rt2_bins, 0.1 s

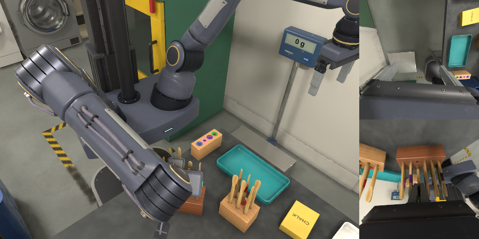R 487 -80 137, -54 45 -71, -64 -77 0, 6. L 499 390 233, 0 0 -100, 0 -100 0, 110. Camera 834 -291 666, -64 39 -66, 52 85 0

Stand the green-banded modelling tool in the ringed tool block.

0 128 128 144 128 128 128 255 128 128 128 128 128 128 0
